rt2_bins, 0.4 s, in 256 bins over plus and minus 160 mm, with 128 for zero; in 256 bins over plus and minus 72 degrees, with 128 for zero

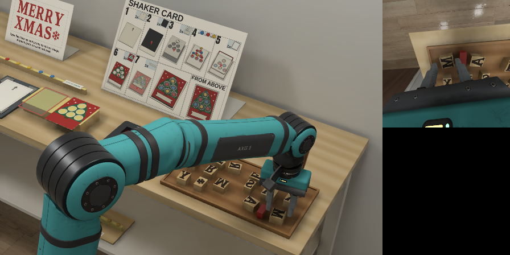R 693 -175 851, 0 0 -100, -25 97 0, 43. Camera -375 -634 1923, 66 46 -59, 59 -81 4

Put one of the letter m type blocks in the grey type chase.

0 128 129 118 128 128 128 165
